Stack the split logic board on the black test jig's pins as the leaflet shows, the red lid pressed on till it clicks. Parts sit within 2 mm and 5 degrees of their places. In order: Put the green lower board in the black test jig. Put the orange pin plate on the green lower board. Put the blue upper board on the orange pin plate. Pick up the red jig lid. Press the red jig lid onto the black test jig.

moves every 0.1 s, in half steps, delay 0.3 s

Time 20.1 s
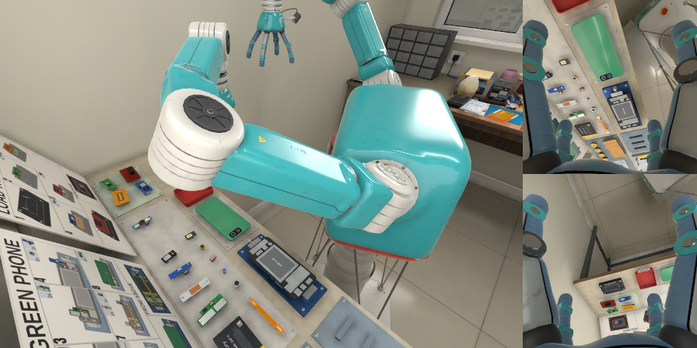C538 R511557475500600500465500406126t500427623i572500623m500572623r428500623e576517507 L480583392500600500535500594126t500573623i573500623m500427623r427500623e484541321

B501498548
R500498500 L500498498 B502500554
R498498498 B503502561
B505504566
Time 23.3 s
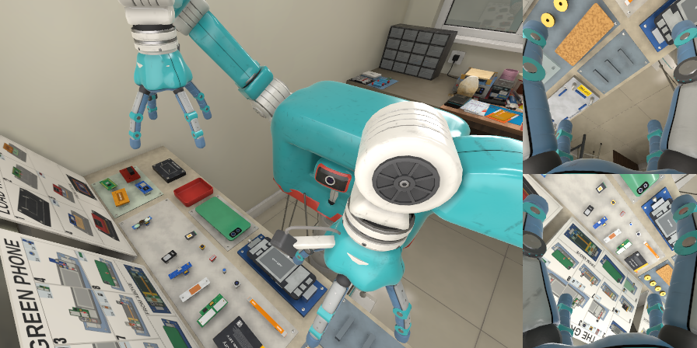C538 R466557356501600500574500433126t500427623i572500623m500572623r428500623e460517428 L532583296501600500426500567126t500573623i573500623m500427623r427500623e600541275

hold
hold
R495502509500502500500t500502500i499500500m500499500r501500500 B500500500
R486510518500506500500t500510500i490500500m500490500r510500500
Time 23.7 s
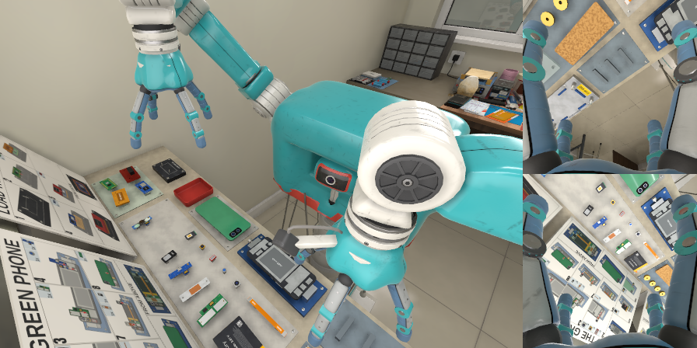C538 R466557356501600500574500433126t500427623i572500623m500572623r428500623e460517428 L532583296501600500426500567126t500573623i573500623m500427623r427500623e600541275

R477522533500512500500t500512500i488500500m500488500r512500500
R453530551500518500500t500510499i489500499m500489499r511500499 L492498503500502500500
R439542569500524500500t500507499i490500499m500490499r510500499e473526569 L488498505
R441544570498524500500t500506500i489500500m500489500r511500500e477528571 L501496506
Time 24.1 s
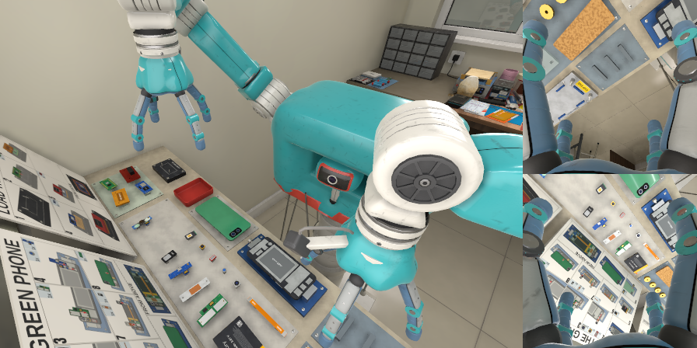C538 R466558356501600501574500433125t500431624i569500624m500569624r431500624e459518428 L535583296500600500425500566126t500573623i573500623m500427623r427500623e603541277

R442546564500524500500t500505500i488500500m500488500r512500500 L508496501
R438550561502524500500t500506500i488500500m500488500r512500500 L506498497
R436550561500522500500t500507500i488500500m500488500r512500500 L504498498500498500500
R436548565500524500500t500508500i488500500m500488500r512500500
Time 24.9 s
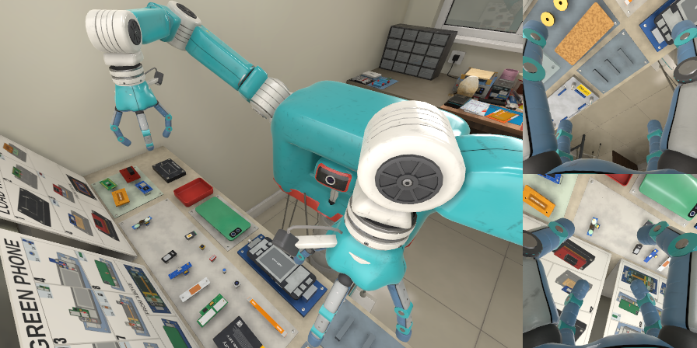C538 R439578383501600500546500411076t500451623i541500623m500541623r459500623e449532456 L532583296500600500426500567126t500573623i573500623m500427623r427500623e600541275

R437546567500524500500t500506499i487500497m500487497r513500497e501540544
R437548567500524500500t500503500i499500500m500499500r501500500e502536540
R437548567500526502500t500504500
R438546567500524502500t500509499i492500498m500492498r508500498
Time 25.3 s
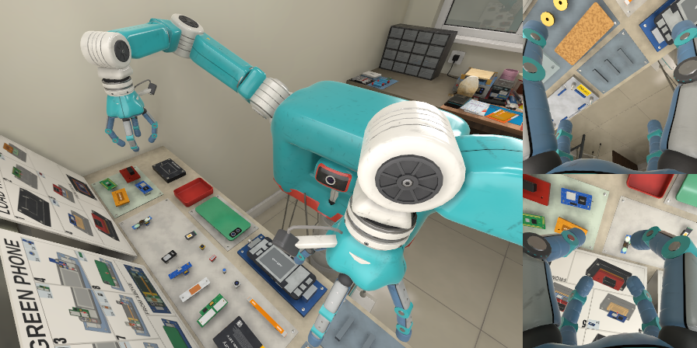C538 R423590400500600500526500403057t500462623i533500623m500533623r467500623e449540467 L532583296500600500426500567126t500573623i573500623m500427623r427500623e600541275

R442542560500522500500t500502500i502500500m500502500r498500500
R451536551500520500500
R465524536500514502500
R480514524500508502500m500503501r497500501
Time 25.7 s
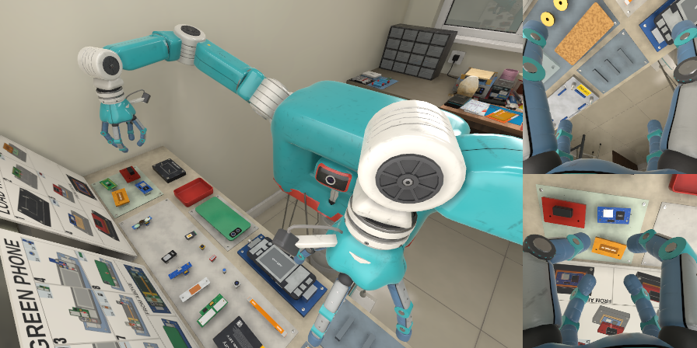C538 R409600414500600500508500400044t500469622i527500622m500527622r473500622e449548475 L532583296500600500426500567126t500573623i573500623m500427623r427500623e600541275

hold
R498500504
hold
hold
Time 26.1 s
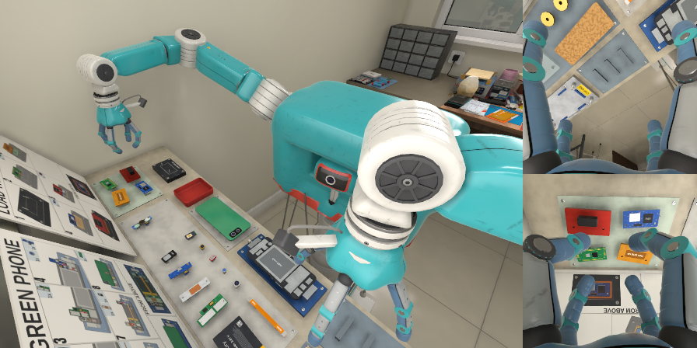C538 R402606421500600500499500400051t500468623i532500623m500532623r468500623e449551477 L532583296500600500426500567126t500573623i573500623m500427623r427500623e600541275

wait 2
R502494500
hold
R502494500
hold
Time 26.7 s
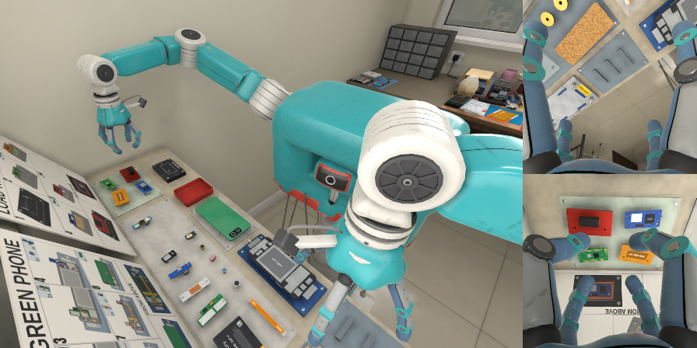C538 R402606421500600500499500400051t500467623i532500623m500532623r468500623e449551477 L532583296500600500426500567126t500573623i573500623m500427623r427500623e600541275

hold
hold
R496506500
R488516499500498500500
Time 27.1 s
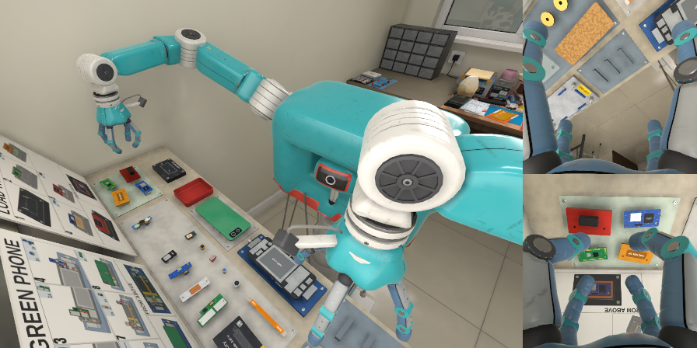C538 R402605421500600500499500400051t500467623i532500623m500532623r468500623e449551477 L532583296500600500426500567126t500573623i573500623m500427623r427500623e600541275

R476530496500496500500
R463544496500494500500
R453558495500492500500e476506462
R447566495500490500500e471514457
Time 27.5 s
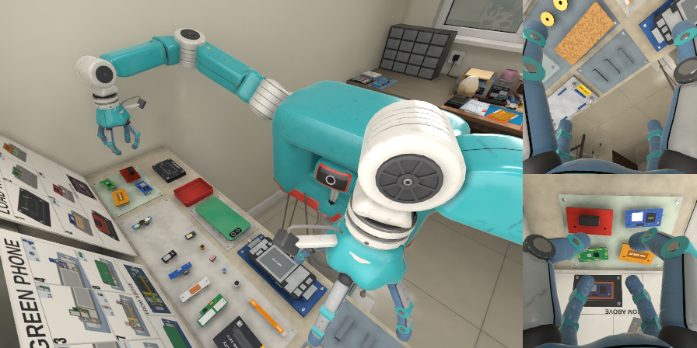C538 R401607420500600500500500400051t500467623i532500623m500532623r468500623e449550476 L532583296500600500426500567126t500573623i573500623m500427623r427500623e600541275

R453564495500490500500e473514456
R461554496
R478538498
R492524501498498500500
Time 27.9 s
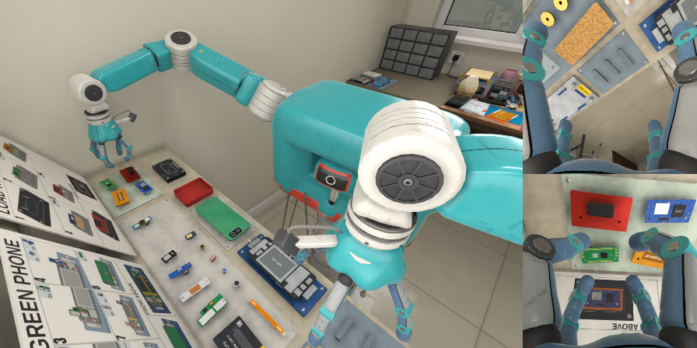C538 R392620419501600500506500400051t500467623i532500623m500532623r468500623e444552468 L532583296500600500426500567126t500573623i573500623m500427623r427500623e600541275

hold
R500500500
hold
hold
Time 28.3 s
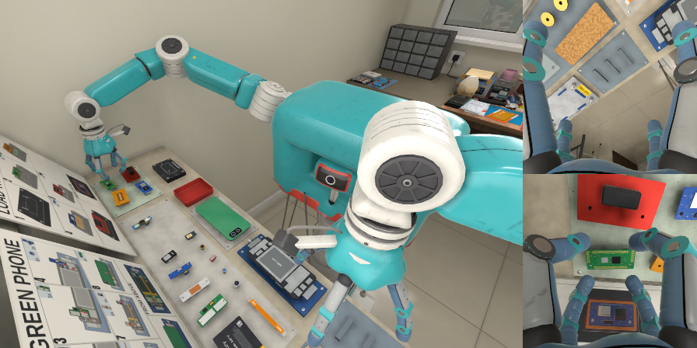C538 R386629418501600500509500400051t500467623i532500623m500532623r468500623e440554462 L532583296500600500426500567126t500573623i573500623m500427623r427500623e600541275

R500500500
R498504496
R493510489500500502500
R488516483
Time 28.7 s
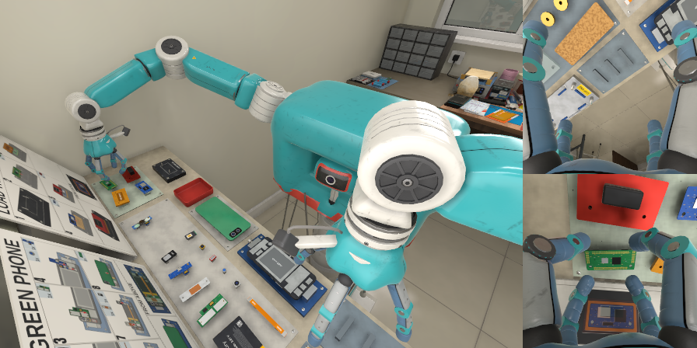C538 R386630418501600500509500400051t500467623i532500623m500532623r468500623e440554462 L532583296500600500426500567126t500573623i573500623m500427623r427500623e600541275

R488522483
R491524487
R493518495
R498510498
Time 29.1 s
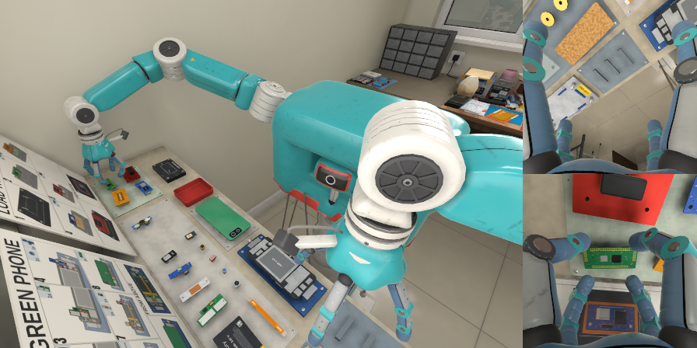C538 R385632416500600500510500400051t500467623i532500623m500532623r468500623e439555459 L532583296500600500426500567126t500573623i573500623m500427623r427500623e600541275

hold
R502500502
hold
hold
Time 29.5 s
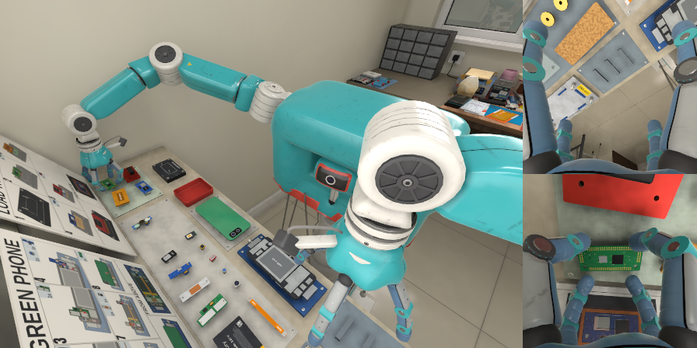C538 R383637414500600500510500400051t500467623i532500623m500532623r468500623e437557456 L532583296500600500426500567126t500573623i573500623m500427623r427500623e600541275

hold
hold
hold
R500496502
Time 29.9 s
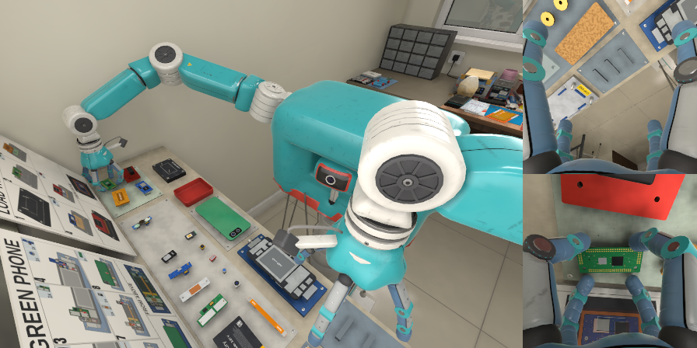C538 R383637414500600500510500400051t500467623i532500623m500532623r468500623e437557456 L532583296500600500426500567126t500573623i573500623m500427623r427500623e600541275

hold
hold
hold
R502498502t500507501i496500501m500495500r505500500
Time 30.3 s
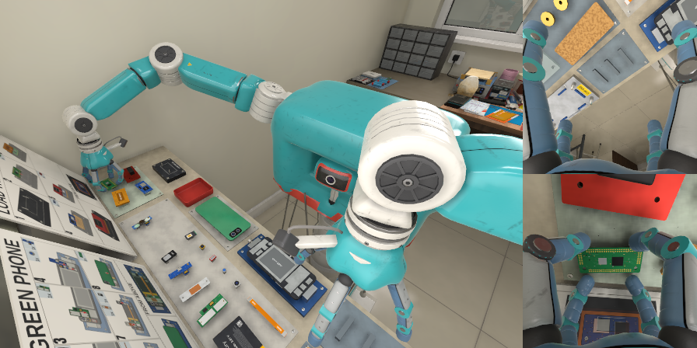C538 R383637414500600500510500400051t500467623i532500623m500532623r468500623e437557456 L532583296500600500426500567126t500573623i573500623m500427623r427500623e600541275

Rt500509501
R500498502t500505500i496500500m500495500r505500500
Rt500504500i494500500m500495500r505500500
Rt500503499i497500499m500498499r502500499
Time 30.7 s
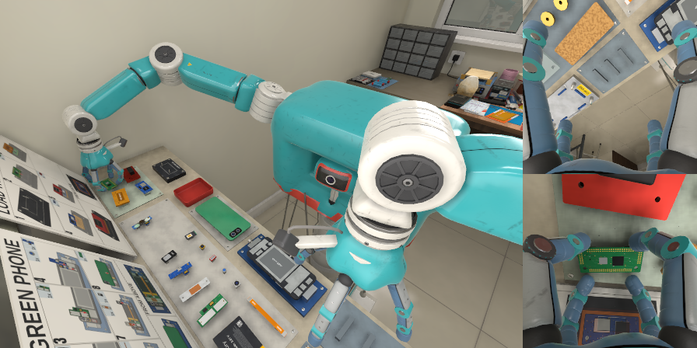C538 R383637414500600500510500400049t500469623i532500623m500532623r468500623e437557456 L532583296500600500426500567126t500573623i573500623m500427623r427500623e600541275

Rt500507498i493500498m500493498r507500498
Rt500507498i493500498m500493498r507500498
hold
Rr506500498
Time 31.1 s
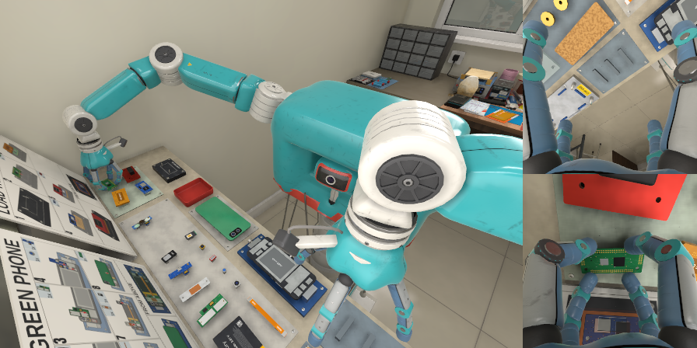C538 R383637414500600500510500400038t500475624i526500623m500526623r473500623e437557456 L532583296500600500426500567126t500573623i573500623m500427623r427500623e600541275

hold
R502488502
R504474502
R513452507
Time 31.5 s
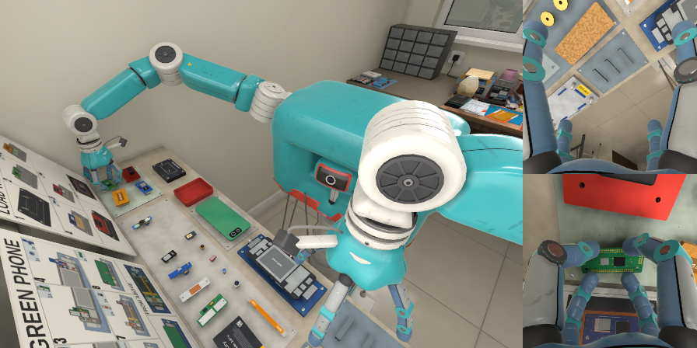C538 R383637414500600500510500400034t500478623i525500623m500525623r474500623e437557456 L532583296500600500426500567126t500573623i573500623m500427623r427500623e600541275

R529440513
R561454526500504500500
R586476539500506500500
R597490546500508500500
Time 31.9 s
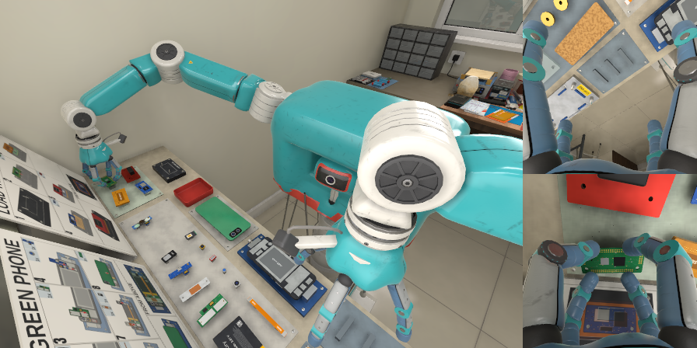C538 R384632415500600500509500400034t500478623i525500623m500525623r474500623e439556458 L532583296500600500426500567126t500573623i573500623m500427623r427500623e600541275

R599496546500508500500
R601498544500508498500
R599500542500508498500
R590506539502506498500
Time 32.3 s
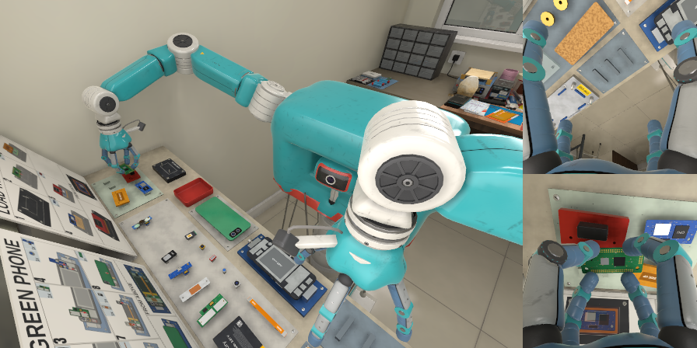C538 R397626421499600500506500400034t500478623i525500623m500525623r474500623e447554476 L532583296500600500426500567126t500573623i573500623m500427623r427500623e600541275

R576512534502504498500e545528550
R546516521
R519520508
R506514501
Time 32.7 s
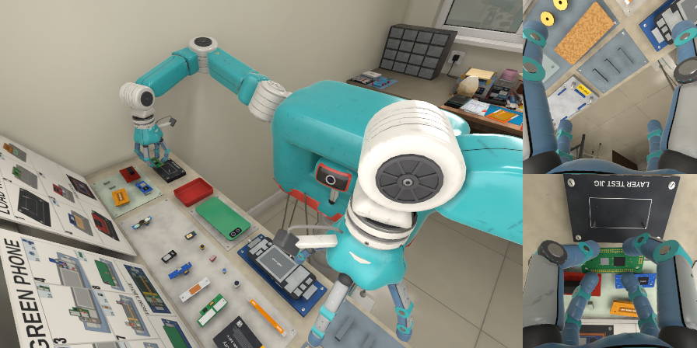C538 R418626430499600500500500400034t500478623i525500623m500525623r474500623e459559492 L532583296500600500426500567126t500573623i573500623m500427623r427500623e600541275

hold
hold
hold
hold
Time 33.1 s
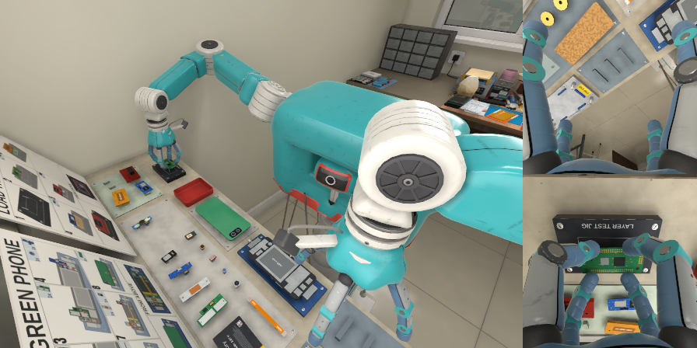C538 R426630434500600501499501400033t500478623i525500623m500525623r474500623e462562496 L532583296500600500426500567126t500573623i573500623m500427623r427500623e600541275

hold
hold
R498498500
hold
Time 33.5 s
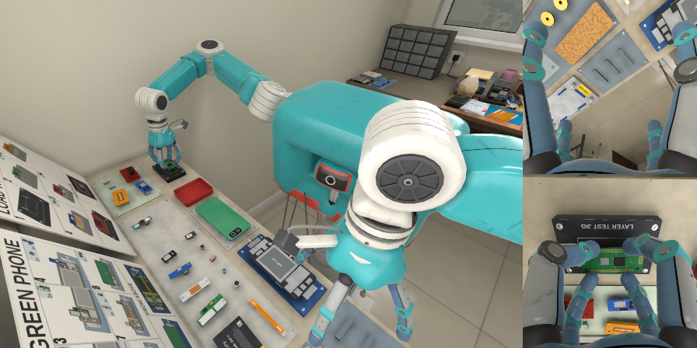C538 R426630434500600501499501400033t500478623i525500623m500525623r474500623e462562496 L532583296500600500426500567126t500573623i573500623m500427623r427500623e600541275

hold
hold
R500500504500502500500
R497502506500504500500
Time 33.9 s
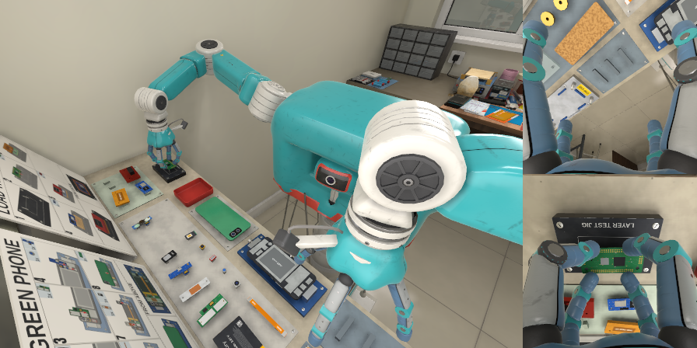C538 R426630434500600501499501400033t500478623i525500623m500525623r474500623e462562496 L532583296500600500426500567126t500573623i573500623m500427623r427500623e600541275

R497504506500506498500
R498506504
R500506502
R502506502
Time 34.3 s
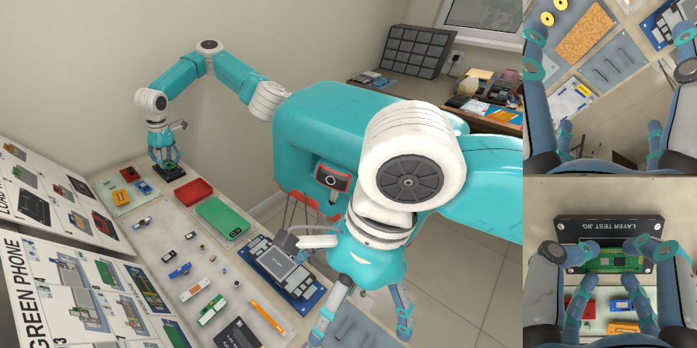C538 R426631435500600501497501400033t500478623i525500623m500525623r474500623e462562496 L532583296500600500426500567126t500573623i573500623m500427623r427500623e600541275

R502506500
R500506500
R500506502
R500506502
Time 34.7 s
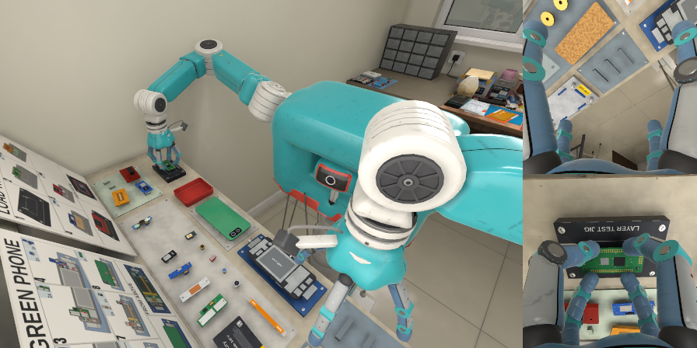C538 R425632435501600501496501400033t500478623i525500623m500525623r474500623e462561495 L532583296500600500426500567126t500573623i573500623m500427623r427500623e600541275

R502506500
hold
hold
hold
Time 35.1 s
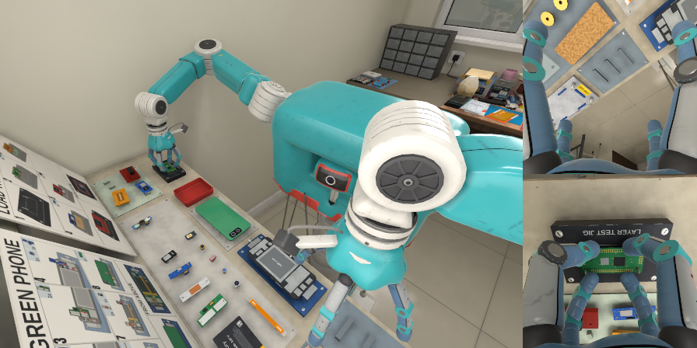C538 R425634435501600501496501400033t500478623i525500623m500525623r474500623e461561495 L532583296500600500426500567126t500573623i573500623m500427623r427500623e600541275

hold
Ri495500498
Rt500501499i498500499m500498499r503500499
R500496502t500493500i505500500m500505500r496500500
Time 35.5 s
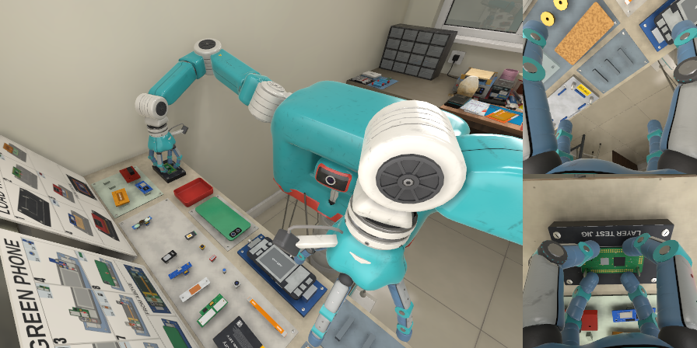C538 R425635435501600501496501400033t500478623i525500623m500525623r474500623e461561495 L532583296500600500426500567126t500573623i573500623m500427623r427500623e600541275

Rt500486500i511500500m500511500r490500500
Rt500485500i512500500m500512500r488500500
Rt500491500m500509500
Rr496500500
